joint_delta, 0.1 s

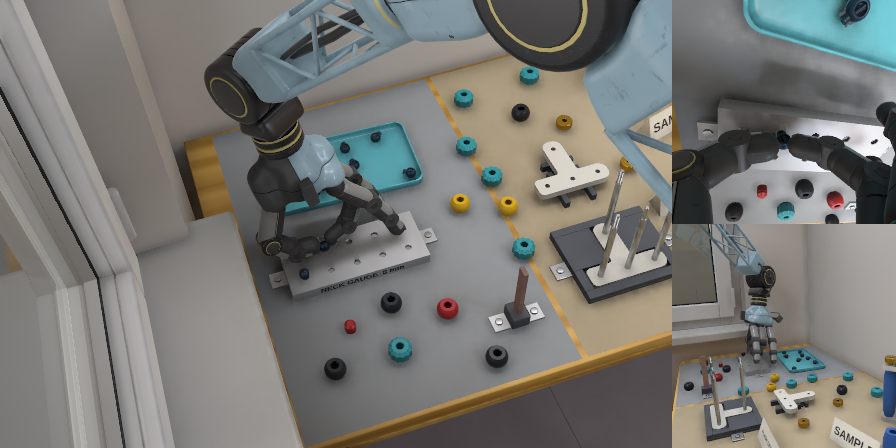R joints -33 52 5 82 -7 61 116, 642 412 807, -18 -17 -97, 27 -96 12, 7, tips 0 -17 158, 30 95 176, 0 14 161, -30 95 176. Torso joints 448. Base. Camera -47 462 1715, 62 -6 -78, -19 -98 -8

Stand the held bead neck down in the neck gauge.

R509530508448515572486493t500507495i500501500m500488493r500500500 B500500500
